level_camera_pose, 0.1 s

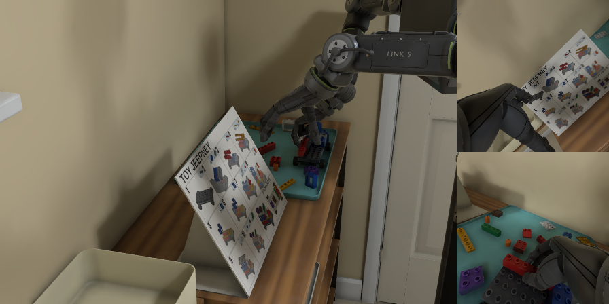R 219 730 1664, -10 92 -37, -96 1 29, 11, tips 12 27 105, 20 51 105, 5 50 106, -9 36 47, -18 35 43. L 117 451 1064, 0 100 0, 95 0 -32, 81, tips 13 10 103, 18 -89 104, 3 -90 105, -11 -90 102, -24 -88 86. Base. Camera 1570, 0 41 91, 100 1 0
R555683666490592463404501529011t500500500i500500500m500500500r500500500l500500500 L529613516500600500595500468081t500500500i500500500m500500500r500500500l500500500 B500500500

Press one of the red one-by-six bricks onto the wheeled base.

R555683666490592463404501529000t501511497i499496499m500494498r500499500
